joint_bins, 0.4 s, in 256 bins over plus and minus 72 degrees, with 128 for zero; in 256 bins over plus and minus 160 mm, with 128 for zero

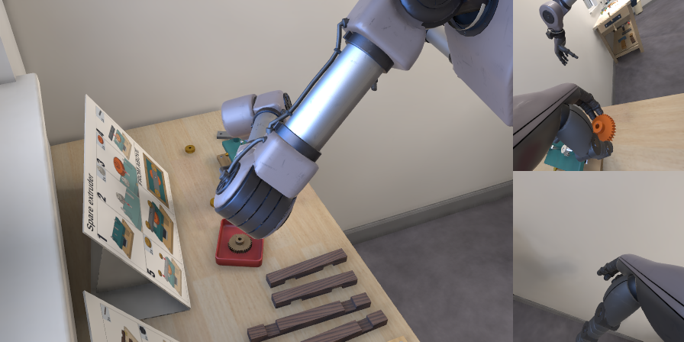R joints 30 -15 62 161 56 -171, 635 -9 972, 0 0 -100, 100 0 0, 96, tips 15 -12 123, 26 105 124, 5 106 125, -16 106 122, -40 102 103. L joints -30 43 122 58 -53 -39, 305 328 957, 1 0 -100, -63 78 -1, 46, tips 15 -14 124, 23 -75 125, 5 -76 125, -12 -43 56, -28 -39 51. Torso joints 719. Base. Camera -570 559 1720, 75 -15 -65, -20 -98 0

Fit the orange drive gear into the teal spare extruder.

128 128 128 128 128 128 255 128 128 128 128 128 128 128 128 128 128 128 128 128 128 128 168 127 101 154 89 92 84 128 128 128 128 128 128 128 128 128 128 128 128 128 128 128 128 128 128 128
